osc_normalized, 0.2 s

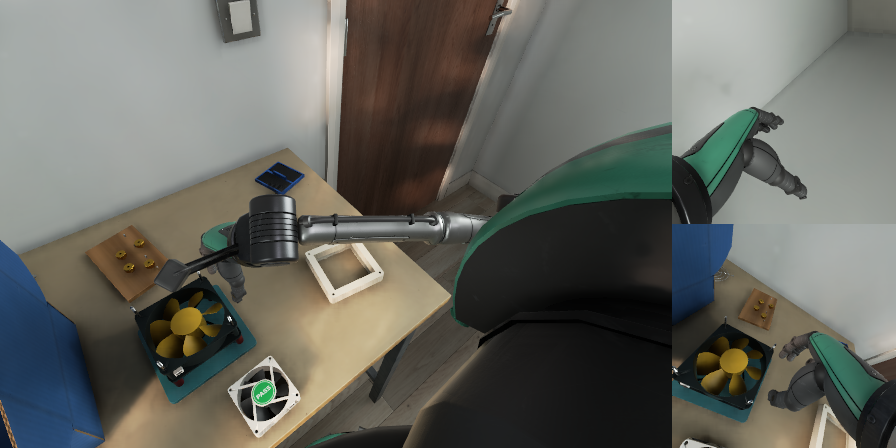R 404 -103 114, 1 15 -99, 100 0 1, 56, tips 15 13 124, 23 82 126, 6 86 125, -10 40 66, -21 39 60. L 406 436 742, 99 -7 15, -3 -96 -27, 96, tips 15 12 123, 21 -106 124, 4 -106 125, -13 -107 122, -28 -104 102. Base. Head -39 46. Camera 88 -51 568, 50 -44 -75, -63 -78 4

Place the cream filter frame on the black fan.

[0.012, -0.286, -0.074, 0.057, 0.005, -0.058, 0.27, -0.001, 0.031, 0.001, 0.000, -0.042, 0.001, 0.000, -0.049, 0.000, 0.000, 0.000, 0.000, 0.000, 0.000, 0.000, 0.000, 0.000, 0.000, 0.000, 0.000, 0.000, -1.00, 0.000, 0.000, 0.000, 0.000, 0.000, 0.000, 0.000, 0.000, 0.000, 0.000, 0.000, 0.000, 0.000, 0.000, 0.000, 0.000, 0.000, 0.000, 0.000, 0.000]
